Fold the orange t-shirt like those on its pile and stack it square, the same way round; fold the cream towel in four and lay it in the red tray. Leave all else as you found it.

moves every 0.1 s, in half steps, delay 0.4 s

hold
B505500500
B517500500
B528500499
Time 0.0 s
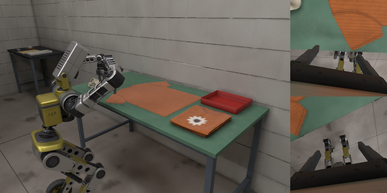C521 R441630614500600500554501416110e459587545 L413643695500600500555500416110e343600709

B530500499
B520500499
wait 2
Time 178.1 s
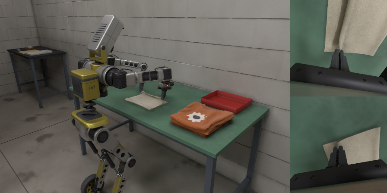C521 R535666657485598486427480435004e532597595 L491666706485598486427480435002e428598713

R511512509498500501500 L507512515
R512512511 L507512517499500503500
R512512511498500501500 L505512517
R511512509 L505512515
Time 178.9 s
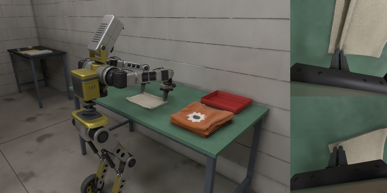C521 R539671662484598485427478435004e528601602 L494671712484597484428477435002e433601710

R506500500501500497510 L502500506503500497510
R510498505505500494518 L506498511506500494519
R509496510508500493500 L509496510508500491500
R507496510508500491510 L509496508508500491511
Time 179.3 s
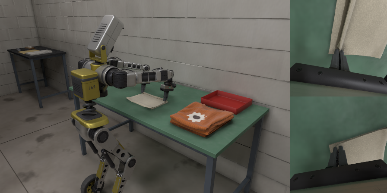C521 R539671662484598485427478435004e527601604 L494671712484597484427477435002e434602709

R509496508508500491500 L509496508508500493500
R509496508506500494500 L509496508508500493500
R506498505505500496500 L506498505
hold
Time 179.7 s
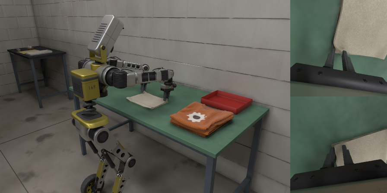C521 R541671663488599489427484434032e528601602 L496671714488599488427484434032e432601710

hold
hold
R503466503503498495500 L503466503505502494500e488472508
R504434505508496491503 L506434505508504491500
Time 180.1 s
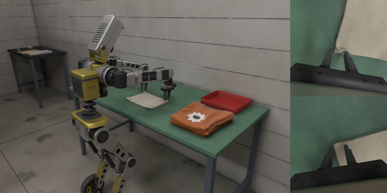C521 R542670665492599493426489434032e529600601 L497670716492599493426489433032e431600711

R501426502508484493500 L504428501506512492500
R492444496505472496503 L503446495503522497504
R485454492502466499500 L508452491501526497500
R477456486502466499500 L508456485501526497500
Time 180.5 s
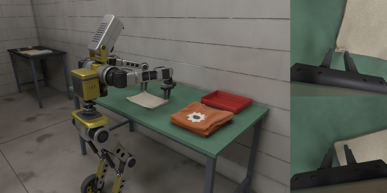C521 R543666665495600494427492433032e529598600 L498665716495600495425493434032e430598712

R471462480504466499500 L509462476501526497500
R463470476504466499504 L510470472501526497504
R455478472502466499500 L513478467503526497500
R454486473501470497500 L512486465501524497500e506486494
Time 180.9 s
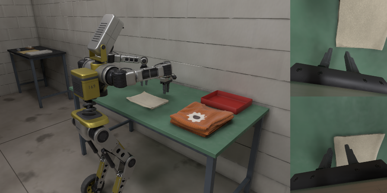C521 R541654664498600498441497419036e532590595 L499653715498600498416497446036e428591713

R469494482500480500500e503490484 L507494477499516498500
R487498493e500492494 L502498493
R498500501500500500500 L500500500500500500500
hold
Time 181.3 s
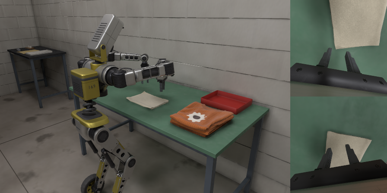C521 R532648659500600500464500407040e534586588 L501648708500600500407500464040e429588713

hold
B500500499
B500500490
B500500474
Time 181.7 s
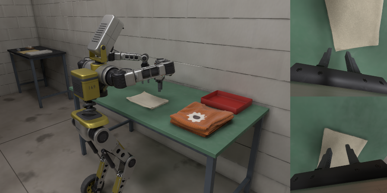C521 R529647657500600500469500405040e535584586 L501647706500600500405500468040e430587712

R501500497 B500500457
L501500497 B500500445
R501500497 L501500497 B500500437
B500500436
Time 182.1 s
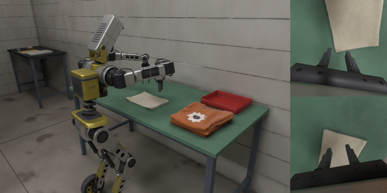C521 R530647655500600500467500406040e535584585 L503647705500600500405500470040e431587712

B500500441
B500500452
B500500468
B500500486
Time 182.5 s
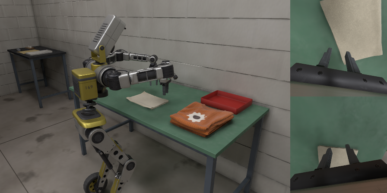C521 R539647635500600500451500413040e531584567 L520647689500600500401500486040e448587709

R499500504 L499500503
hold
L499500503
hold
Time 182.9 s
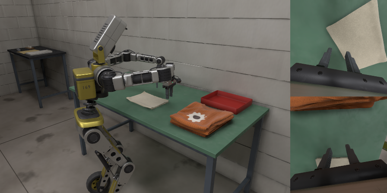C521 R543647620500600500441500419040e526584550 L531647675500600500400500499040e464587703

hold
hold
R489506506502486499500 L503506497501508502500
R478512511503472501500 L506512492501516502500
R473516513503466501500 L509516489501520504500
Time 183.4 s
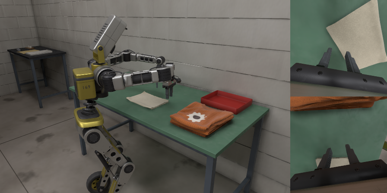C521 R542647620500600500441500419040e525584551 L531647676500600500400500499040e464587703

R473514513504466501500 L509516489501520504500
R473514513504466501500 L507514489503520503500
R475514512504466501500 L508514491503520501500
R473516513504466501500 L510516491501520502500
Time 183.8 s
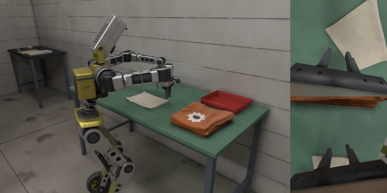C521 R540649622500600501452501412040e525585551 L532649675499600500400499506040e465588702

R475516514504466499500 L510516491501520504500
R473514515504466499500 L507514489501520504500
R473514513503466501500 L507514489501520502500
R473514513503468501500 L508514491501520502500
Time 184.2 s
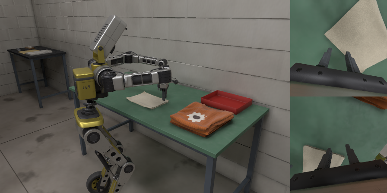C521 R534652625499600504476504403040e526587551 L533652673497600502402496521040e468590699

R473514513504466501500 L510516491501520504500
R473514513504466501500 L510516491503520503500
R475516512504466501500 L507514489503520503500
R473516513504468501500 L508514491501518502500
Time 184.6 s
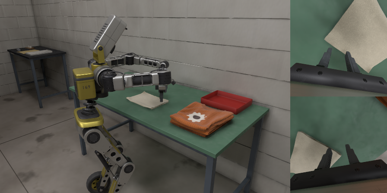C521 R528655627498600506501506400040e526590552 L535655670495600503407494536040e471592695

R473514513503468501500 L508514491501518502500
R475514512503466501500 L508514491501520504500
R475514512504466501500 L509514489501520504500
R472514511504466499500e499504511 L509516489503520503500
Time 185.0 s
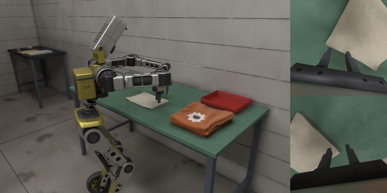C521 R522658630495600509526509404040e526592554 L537658668493600506413491549040e474594691

R472514511504466499500e499502515 L508516491503520501500
R473514513504466501500 L508514491501520502500e509502481
R475514512503470501500 L508512491501518502500
R485510507503482501500 L506508494501512502500
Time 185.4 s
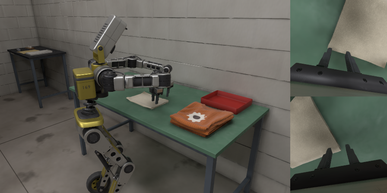C521 R517661633493599510549512414040e526594557 L539661666491599507422488561040e476596686

hold
R500500500500500500500
hold
R500502500 L500502500
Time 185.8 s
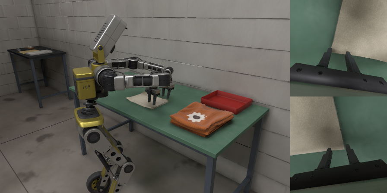C521 R511664636490599510568514428040e525595560 L540664664491599510431486571040e478597682

R502514499 L501514497
R503528501 L501528496
R501532502 L501534497
R500530500 L500530500
